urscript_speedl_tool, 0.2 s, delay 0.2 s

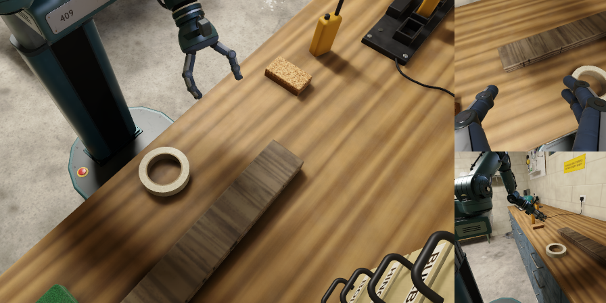R -8 546 451, 40 64 -66, -87 3 -50, 80, tips 0 -48 123, 10 47 124, -10 47 124. Camera 1595, 2 88 47, 100 -2 0

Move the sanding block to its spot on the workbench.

speedl(in_tool([-0.080, -0.215, 0.020, 0.22, -0.09, -0.25]), a=5)
rq_move(57)
set_thumb([0.000, 0.000, 0.000])
set_index([0.000, 0.000, 0.000])
set_middle([0.000, 0.000, 0.000])
